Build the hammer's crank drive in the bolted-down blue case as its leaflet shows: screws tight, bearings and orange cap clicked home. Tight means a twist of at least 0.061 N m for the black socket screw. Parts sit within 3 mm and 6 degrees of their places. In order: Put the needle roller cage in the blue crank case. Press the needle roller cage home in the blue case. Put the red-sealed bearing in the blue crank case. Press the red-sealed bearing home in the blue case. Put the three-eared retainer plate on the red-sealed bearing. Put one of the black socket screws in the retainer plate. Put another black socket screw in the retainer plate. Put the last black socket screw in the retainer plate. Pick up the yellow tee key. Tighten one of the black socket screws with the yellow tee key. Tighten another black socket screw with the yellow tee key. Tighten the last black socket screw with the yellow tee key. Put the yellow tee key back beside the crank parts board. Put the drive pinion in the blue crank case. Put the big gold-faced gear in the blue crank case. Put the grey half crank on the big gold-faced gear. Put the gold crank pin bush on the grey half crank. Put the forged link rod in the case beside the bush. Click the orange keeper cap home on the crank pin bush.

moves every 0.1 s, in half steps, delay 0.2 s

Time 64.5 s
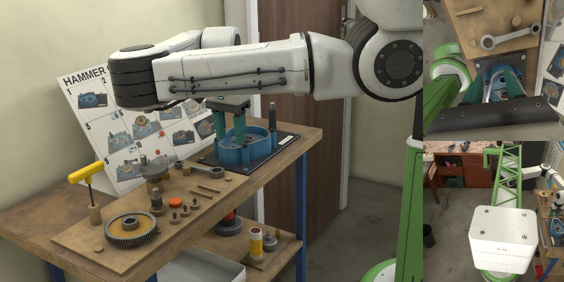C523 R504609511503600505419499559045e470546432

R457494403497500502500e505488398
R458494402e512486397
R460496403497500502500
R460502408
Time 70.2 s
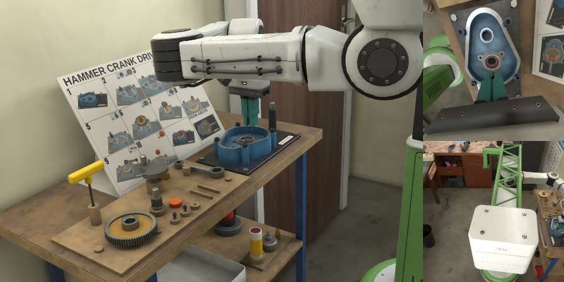C523 R519611541500600500419500559007e483547467

hold
R499500498
hold
hold
hold
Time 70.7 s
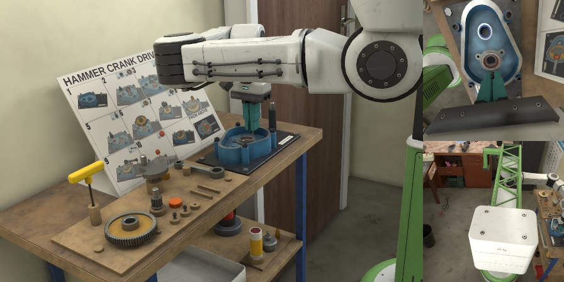C523 R520614543500600500419500559007e484549469

R500502500
R500506500
R500510500
R500510500
R500510500
R500510500
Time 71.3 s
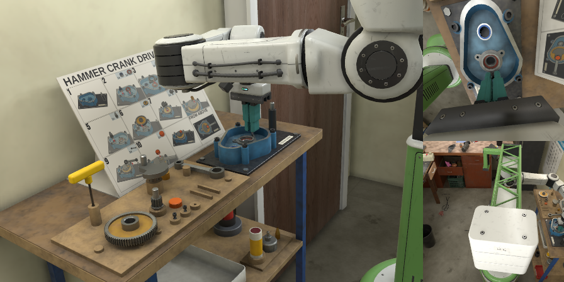C523 R520615543500600500419500559007e484549468

R502508499
R502506499
R500504500
hold
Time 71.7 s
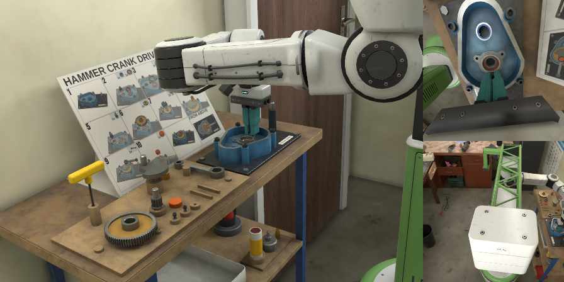C523 R520617543500600500419500559007e484551468

hold
hold
R500500500500500500510
R500500500500500500507
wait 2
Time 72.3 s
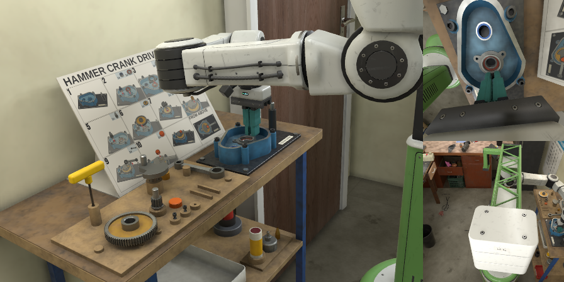C523 R520618543500600500419500559007e484551468

hold
R500498500
hold
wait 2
R500486500
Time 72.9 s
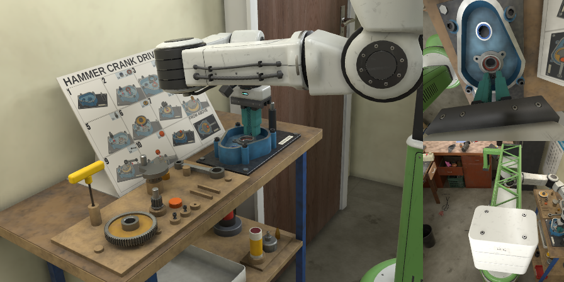C523 R520618543500600500419500559014e484551468

R498470497
R487460472
R473460443500498500500e467470447
R461470419500496500500
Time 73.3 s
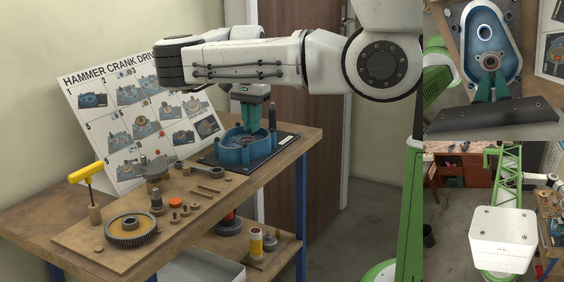C523 R519614542500600500419500559014e484549468

R456486406500496500500
R456494401499496498500
R454498400499496498500e468494395
R453498401498496501500
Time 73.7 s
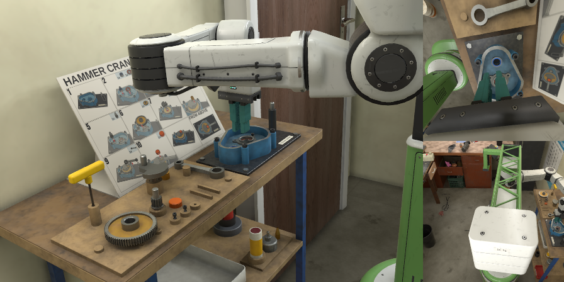C523 R511609524500600501418499557014e475546452

R453498401498496501500
R453498401499496498500
R453496401499496498500e495496385
R454498402500496500500e505490390
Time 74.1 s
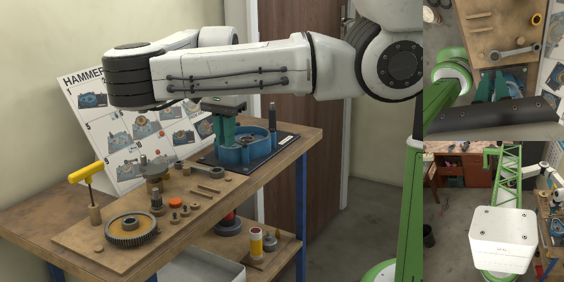C523 R500608503500600500416500554014e470545429

R454498402498496501500e511490389
R454498400498494501500e519492390
R454498402e526492392
R455502404499496498500e532496395
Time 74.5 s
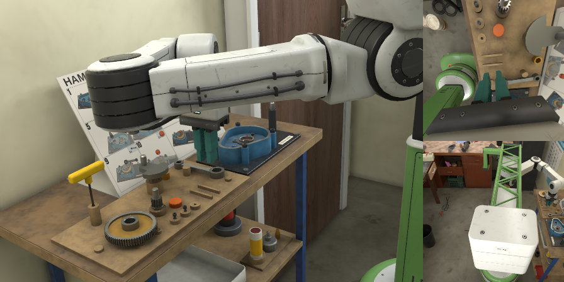C523 R491608484500600501414499552014e470544404

R458508412499496498500e535498405
R470518435500496500500
R483524463
R493520483
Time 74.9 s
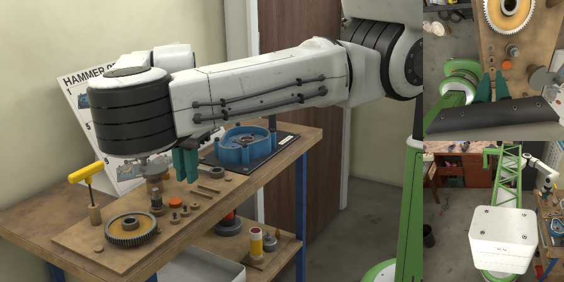C523 R481609462500600500413500548014e476543381

hold
hold
hold
R500506500500500500508
R500512500
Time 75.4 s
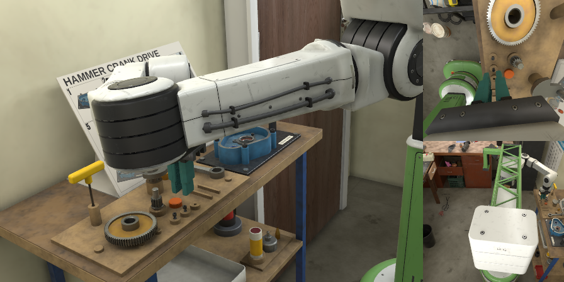C523 R479612458500600500412500548014e479545376

R500516500
R500518500
R500520500
R501520502
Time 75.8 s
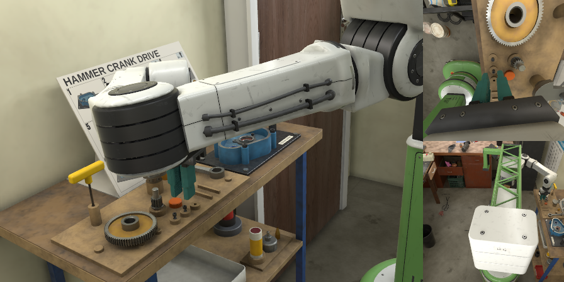C523 R479615458500600500412500548022e479546376

R501520502
R500518500
R500516500
R500512500
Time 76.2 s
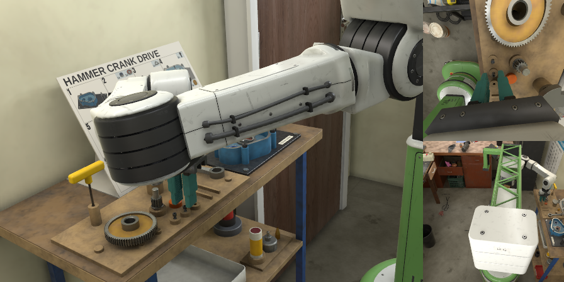C523 R479620458500600500412500548022e479549376

hold
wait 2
R500500500500500500478
hold
hold
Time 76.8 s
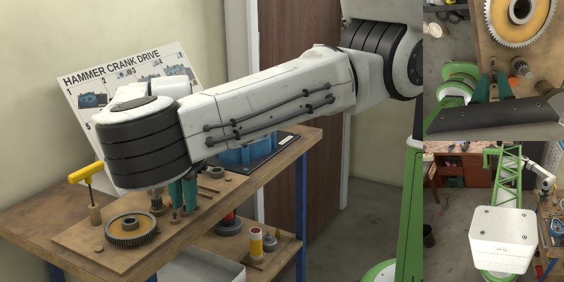C523 R479622458500600500412500548022e479551376

hold
hold
hold
hold
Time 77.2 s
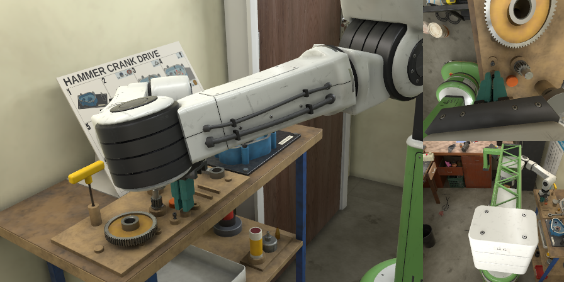C523 R479622458500600500412500548007e479551376

hold
R500482500
R502464506e495474506
R510454530500496500500e483472532
R521454559500492500500e472478560
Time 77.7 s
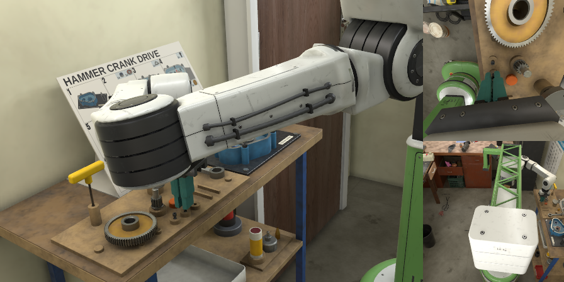C523 R479619458500600500412500548007e479550376

R530468582500492500500e465486585
R534482594500492500500
R536490600500490500500
R538494601500490500500
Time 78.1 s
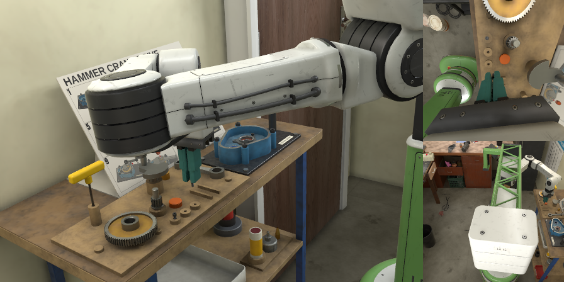C523 R483612469500600500410500544007e474545388

R536494600500492500500e485498612
R536492600500492500500
R536492600500490500500
R536494600501490502500
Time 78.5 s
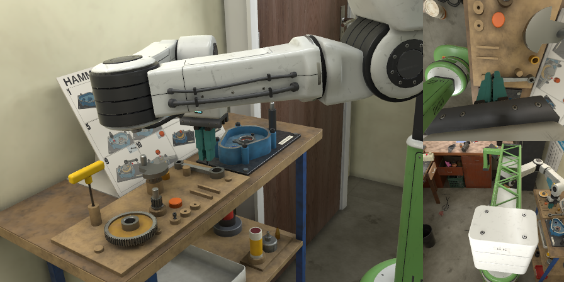C523 R492610494500600499407500537007e469546412

R536494600501492502500e512500602
R537492602502492499500e518494600
R536494600502492499500
R535500596501490502500
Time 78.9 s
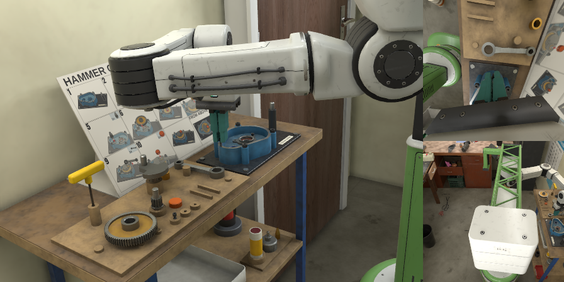C523 R500608515500600499405500531007e471546436

R530514582501492502500
R523528562503494500500
R512530533502496499500
R504524512e507506513
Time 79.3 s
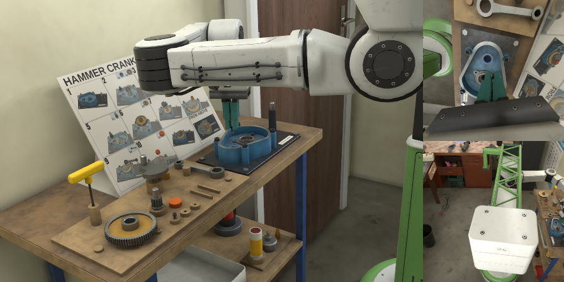C523 R507610534500600499403500525007e477547456

Re500500500
R499504498
R499500498
hold
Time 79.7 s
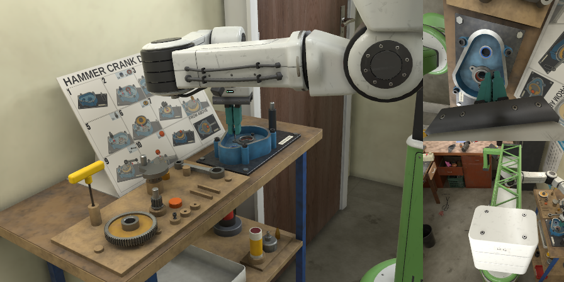C523 R508614537500600500403500524007e479549460

hold
R500504500
R500508500
R500510500
R500510500
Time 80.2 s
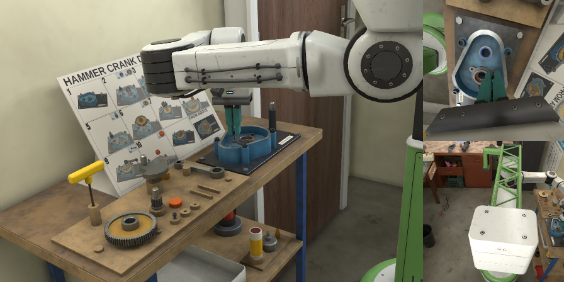C523 R508615537500600500403500524007e479550460

R500510500
R500508500
R500506500
R500504500
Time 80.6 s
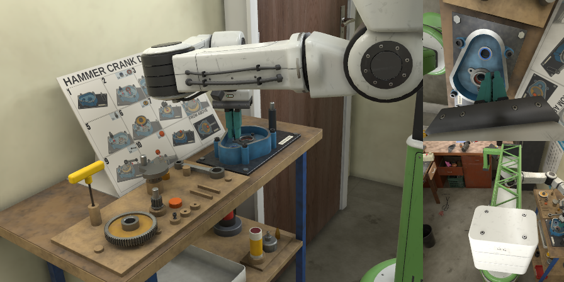C523 R508617537500600500403500524007e479551460

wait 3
R500500500500500500510
R500500500500500500507
hold
hold
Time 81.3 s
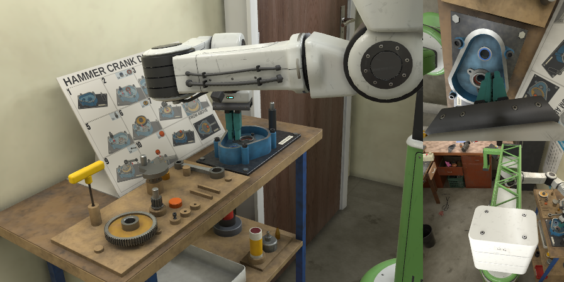C523 R508618537500600500403500524007e480552460

hold
hold
hold
hold
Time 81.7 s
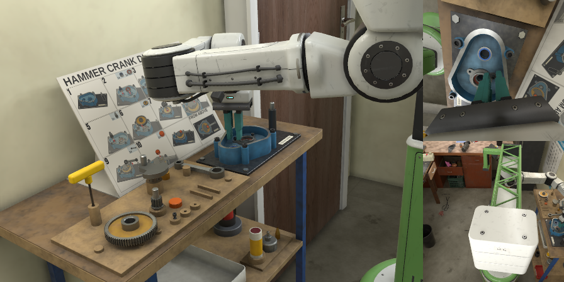C523 R508618537500600500403500524014e480552460

R502480499
R498460494
R488450469501494502500
R478456439500490500500e472474441
R468472415500488500500e466480416
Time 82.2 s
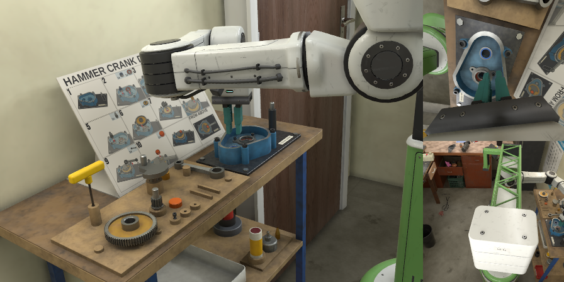C523 R507612536500600500403500523014e479550460

R463488405500488500500e469490406
R462498399499488498500e474500400
R462500399497488500500e479496396
R462500399498488501500
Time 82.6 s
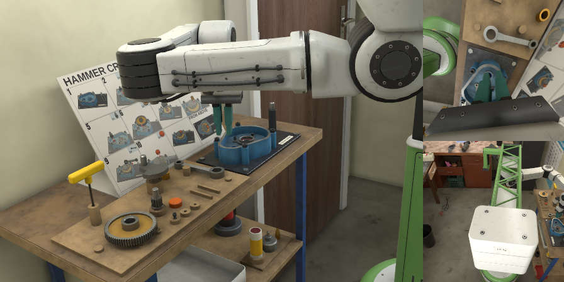C523 R500607518500600501401500514014e472546443

R463500401500486500500
R462498399499486498500
R462498399499488498500e507494391
R463500401500488500500e515492391
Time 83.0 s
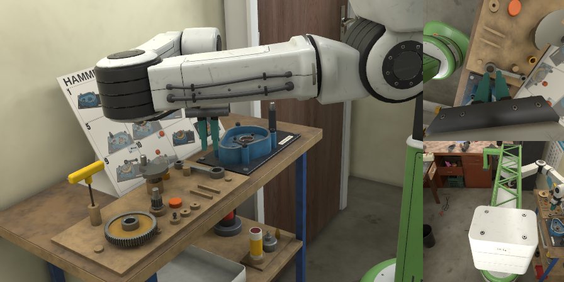C523 R493607499500600501400500506014e469546420

R463500401498488501500e520492392
R463500401497488500500e527498394
R463498401499488498500e535498398
R463504405500488500500e540498405
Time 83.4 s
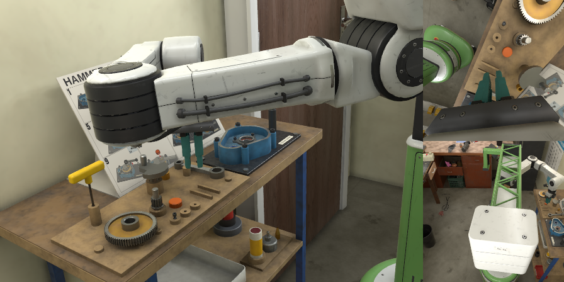C523 R484607477500600501400500497014e472545396

R467510413498488501500e539498415
R476520436498490501500
R486526463500494500500
R494518485
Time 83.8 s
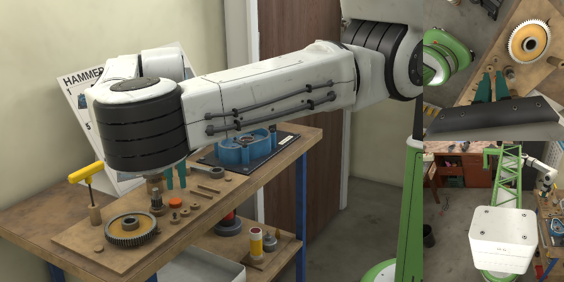C523 R476609455500600500401500486014e480545375

hold
hold
hold
R500506500500500500508
R500514500
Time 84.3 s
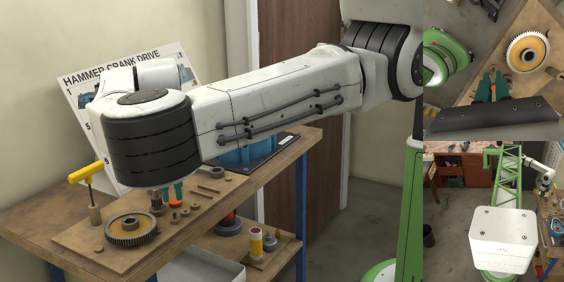C523 R475612452500600500401500485014e483547370

R500518500
R500518500
R500520500
R500520500
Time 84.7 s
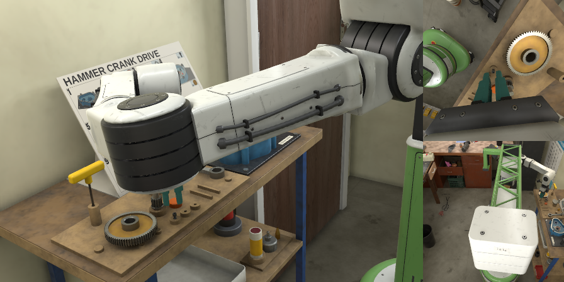C523 R475615452500600500401500485014e483549370

R501520502
R501518502
R500516500
R500512500
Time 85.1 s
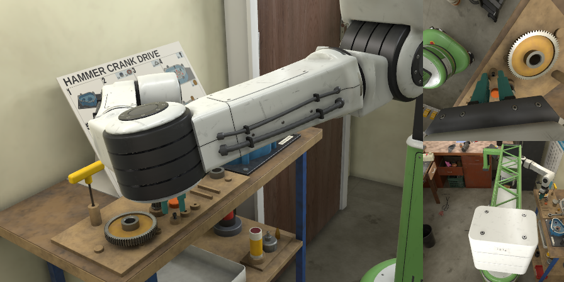C523 R475619452500600500401500485022e483551370

hold
hold
hold
R500500500500500500478
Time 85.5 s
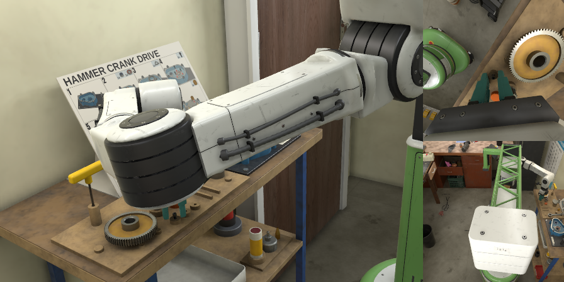C523 R474622452500600500401500485022e483553370

hold
hold
hold
hold
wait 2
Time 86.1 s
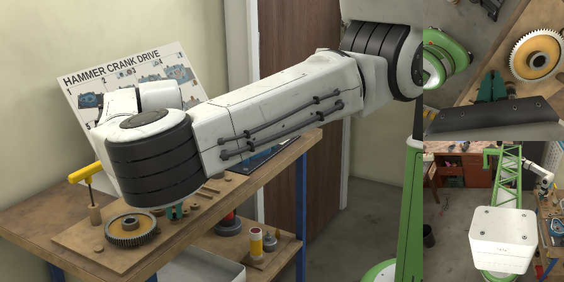C523 R474622452500600500401500485007e483553370

hold
R500482500e498484501
R504464505e495474504
R516454525500496500500e484470522
R528454549499494498500e472482547
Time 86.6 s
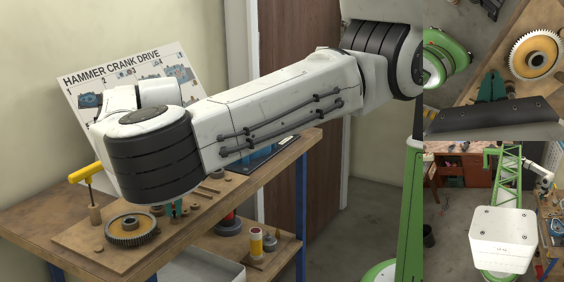C523 R474619452500600500401500485007e483552370

R539464571499492498500e464490566
R545480583500492500500e461496583
R549490588500492500500e463502596
R550488590500492500500e468502602
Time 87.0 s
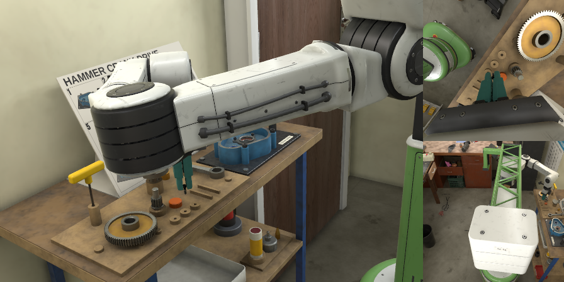C523 R481611464500600500402500480007e478547379

R550490590500492500500e474502603
R547490589500492500500e480500606
R547490589500492500500e486500604
R550492590503492500500e494498604
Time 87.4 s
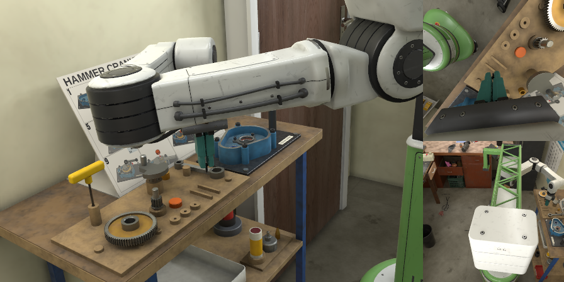C523 R491609480500600499403500475007e471548401

R552490588503492500500
R549490588500492500500
R549490588500492500500
R549492588500492500500
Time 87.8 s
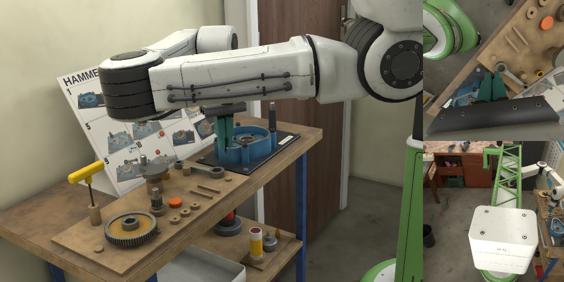C523 R503607502500600500405500468007e469547424

R549498588500492500500e524496598
R547508585503492500500e529500590
R538526569503494500500e527510572
R527542547500494500500e521526546
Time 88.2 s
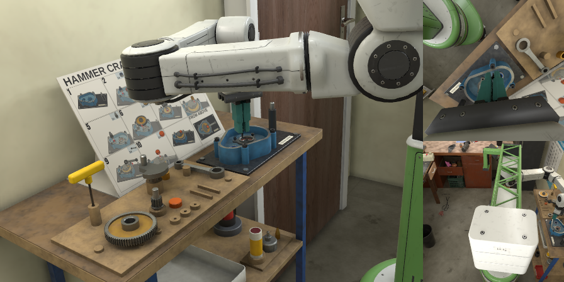C523 R513606521500600499407500463007e474547446

R513536525e513520525
R505524506
R500512500
hold
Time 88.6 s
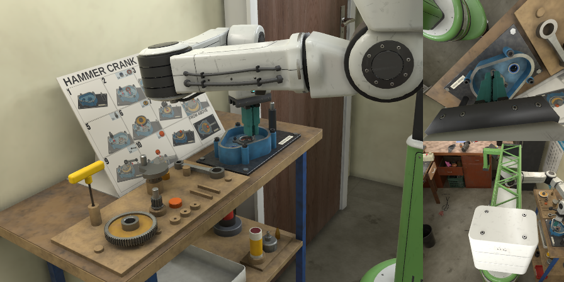C523 R518613530500600499409500459007e478551458

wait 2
R499502498
R499506498
R500508500502500499500
R500510500
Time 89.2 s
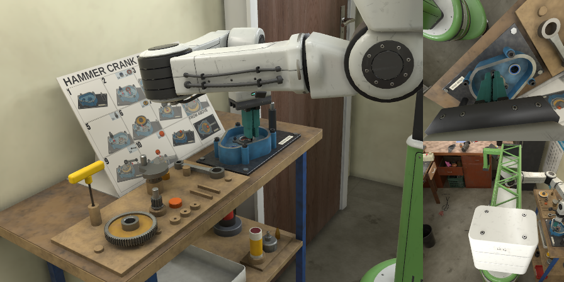C523 R518614530500600499409500459007e478552458

R500510500
R500510500
R502508499
R502506499
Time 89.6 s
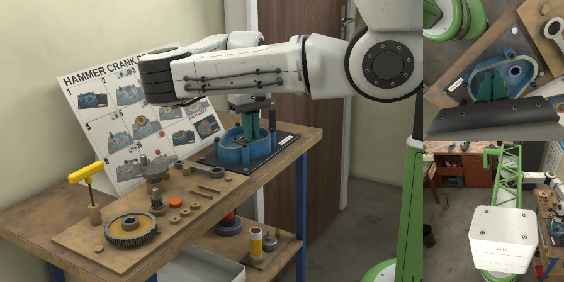C523 R518616530500600500409501459007e478553457

hold
hold
R498500501
hold
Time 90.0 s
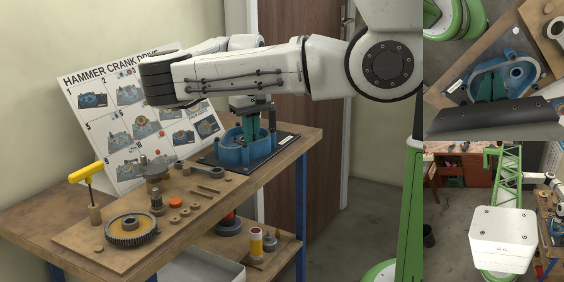C523 R518618530500600500409501459007e479554457

hold
R500500500501500502510
R500500500501500502508
hold
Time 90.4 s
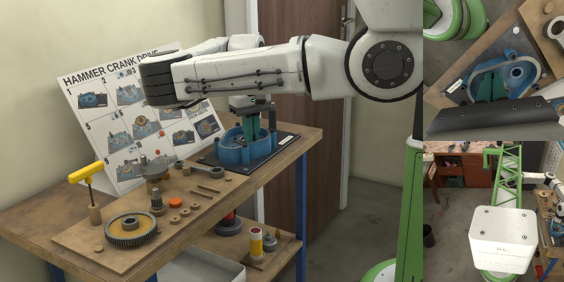C523 R518618530501600500409501459007e479554457

hold
hold
R500498500
hold
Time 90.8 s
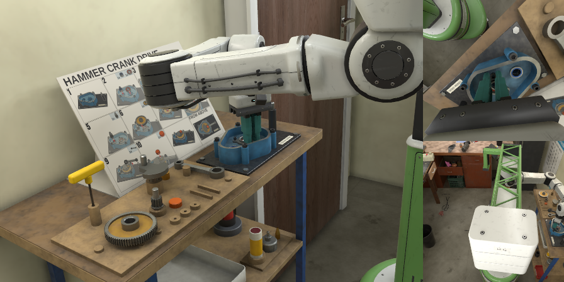C523 R518618530500600501409500459015e479554457

hold
R500500500
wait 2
R500482500
R498464497500502500500
R479448481500510500500
R456446460497520500500e477462455
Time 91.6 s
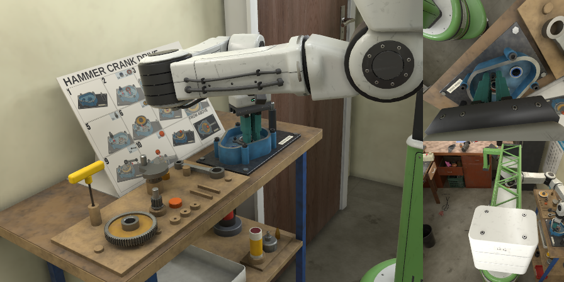C523 R518618530500600501409500459015e478553457

R437452444500526500500
R427466434500528500500
R424472429500528500500
R422474430500528500500e481480410
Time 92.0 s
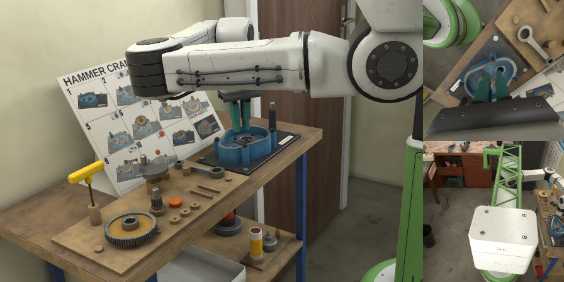C523 R510606522500600500404500471015e474547448

R421474429498528501500e486478409
R423474428497526500500e491480413
R422474430499526498500e496484416
R422474430500528500500
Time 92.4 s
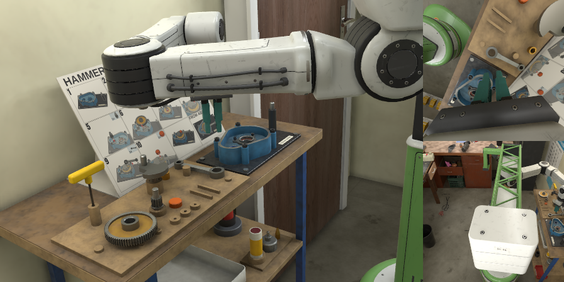C523 R493600507500600501400500492015e469543428

R422474430498528501500
R422474430498528501500
R422474430500528500500e510484429
R422474430500528500500e513480433
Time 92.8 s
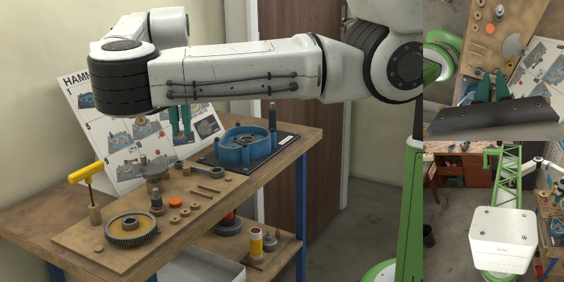C523 R476595492500600500401500513015e469541410

R422474430500528500500e514484441
R424474429500528500500e514492448
R422470430498528501500e515482452
R422478430498528501500e513486461
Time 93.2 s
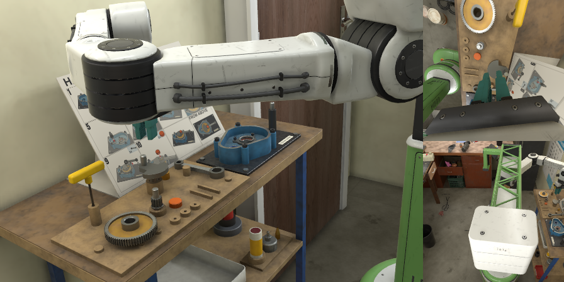C523 R459589477501600500406501533015e472538396

R425480434500526500500e513488466
R430486437501524502500
R449504453500520503500
R469516471498514501500
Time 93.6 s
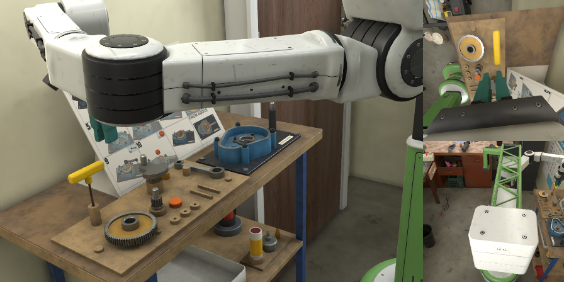C523 R442584462501600500414501551015e474535387

R485516486498508501500
hold
R500500500500500500500
hold
